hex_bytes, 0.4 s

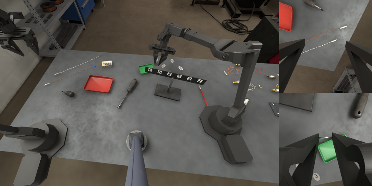R 107 525 525, -23 94 -27, -97 -23 3, 21. L -517 378 446, -1 100 1, -99 -1 -11, 66. Camera 652, 0 86 51, 100 0 0

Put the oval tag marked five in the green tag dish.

73F84E89F7EA6724F0B8B800800800800800800000
